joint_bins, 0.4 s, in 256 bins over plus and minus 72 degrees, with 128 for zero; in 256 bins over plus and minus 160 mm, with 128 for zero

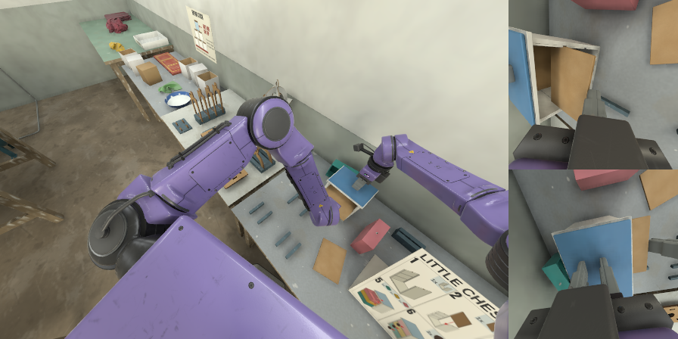R joints 97 13 59 56 89 83 -59, 625 -116 190, 0 0 -100, -95 31 0, 24. L joints 110 -12 37 98 -116 -44 41, 495 -61 118, 55 -17 -82, -78 24 -57, 0. Torso joints 826. Base. Camera 109 40 772, 48 32 -81, 55 -83 0

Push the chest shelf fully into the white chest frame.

128 128 128 129 128 128 128 64 121 129 130 111 139 132 106 1 128 128 128 128
